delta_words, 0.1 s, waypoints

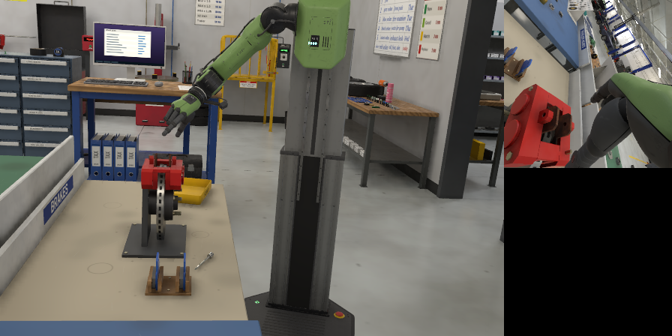R -235 323 1610, -49 87 -7, -23 -21 -95, 71, tips 15 -12 123, 15 104 124, 6 44 74, -10 40 66. Base. Camera 679, 2 25 97, 100 -6 0

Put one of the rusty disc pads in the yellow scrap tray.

R away 1 tipaway 0 open 1t500499500i500502500m500500500r500500500 B500500500
